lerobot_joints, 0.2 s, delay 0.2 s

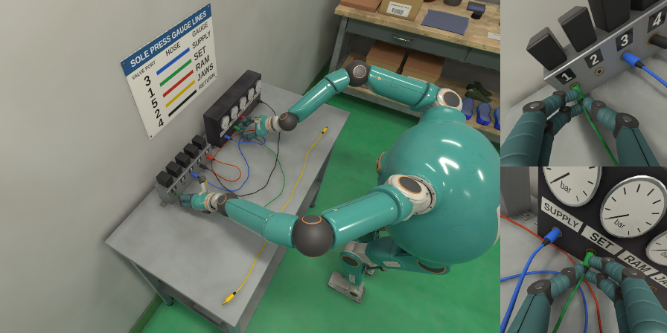R joints 134 17 -119 68 -126 45 -19, 727 106 46, 83 12 -54, 41 -79 45, 1, tips 0 -8 145, 12 15 146, -12 7 146. L joints 120 93 -120 87 -141 10 -46, 692 501 47, 84 2 -54, -27 -85 -45, 1, tips 0 8 145, 12 -14 146, -12 -7 146. Torso joints 379. Base. Camera 182 844 945, 35 -51 -78, -82 -57 1
{"right_j1.pos": 134.4, "right_j2.pos": 17.3, "right_j3.pos": -119.1, "right_j4.pos": 67.8, "right_j5.pos": -126.3, "right_j6.pos": 45.4, "right_j7.pos": -18.7, "right_grip.pos": 1, "right_thumb_x.pos": 0.0, "right_thumb_y.pos": -7.7, "right_thumb_z.pos": 144.8, "right_index_x.pos": 11.5, "right_index_y.pos": 14.6, "right_index_z.pos": 146.3, "right_middle_x.pos": -11.5, "right_middle_y.pos": 7.1, "right_middle_z.pos": 145.7, "left_j1.pos": 120.3, "left_j2.pos": 93.3, "left_j3.pos": -120.4, "left_j4.pos": 87.4, "left_j5.pos": -140.6, "left_j6.pos": 10.2, "left_j7.pos": -46.5, "left_grip.pos": 1, "left_thumb_x.pos": 0.0, "left_thumb_y.pos": 7.5, "left_thumb_z.pos": 145.5, "left_index_x.pos": 11.5, "left_index_y.pos": -14.4, "left_index_z.pos": 146.3, "left_middle_x.pos": -11.5, "left_middle_y.pos": -7.2, "left_middle_z.pos": 146.3, "t1.pos": 378.6, "forward.pos": 0.0, "left.pos": 0.0, "turn_left.pos": 0.0}

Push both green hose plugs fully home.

{"right_j1.pos": 133.8, "right_j2.pos": 16.8, "right_j3.pos": -119.1, "right_j4.pos": 65.8, "right_j5.pos": -125.6, "right_j6.pos": 44.6, "right_j7.pos": -20.1, "right_grip.pos": 0, "right_thumb_x.pos": 0.0, "right_thumb_y.pos": 0.4, "right_thumb_z.pos": 140.9, "right_index_x.pos": 11.5, "right_index_y.pos": 14.5, "right_index_z.pos": 146.3, "right_middle_x.pos": -11.5, "right_middle_y.pos": -5.0, "right_middle_z.pos": 139.6, "left_j1.pos": 120.9, "left_j2.pos": 92.1, "left_j3.pos": -121.5, "left_j4.pos": 85.7, "left_j5.pos": -139.2, "left_j6.pos": 9.3, "left_j7.pos": -47.1, "left_grip.pos": 0, "left_thumb_x.pos": 0.0, "left_thumb_y.pos": -1.3, "left_thumb_z.pos": 141.5, "left_index_x.pos": 11.5, "left_index_y.pos": -14.3, "left_index_z.pos": 146.3, "left_middle_x.pos": -11.5, "left_middle_y.pos": 6.4, "left_middle_z.pos": 140.2, "t1.pos": 378.6, "forward.pos": 0.0, "left.pos": 0.0, "turn_left.pos": 0.0}
